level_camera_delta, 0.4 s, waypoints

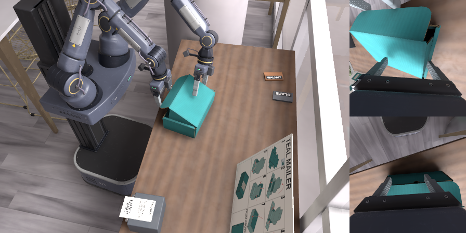R -94 1008 900, 8 100 -4, 42 0 91, 90. L 63 1001 932, -18 90 -40, 38 44 81, 109. Base. Camera 1112, -4 79 61, 100 5 0

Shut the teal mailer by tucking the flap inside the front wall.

R523510489494500487501 L499506500498500501501 B500500500
